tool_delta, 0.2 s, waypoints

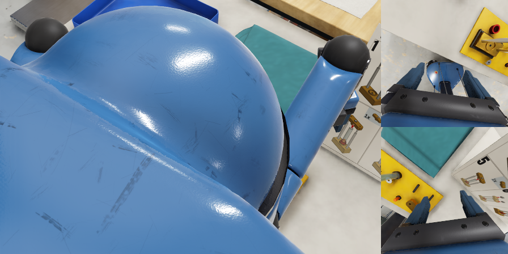R 247 781 522, 1 100 5, 98 -2 20, 74. L -233 781 573, 11 99 4, 91 -9 -41, 94. Base. Camera 912, -2 83 56, 100 2 0

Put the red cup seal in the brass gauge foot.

R511486504501500470472 L500500500
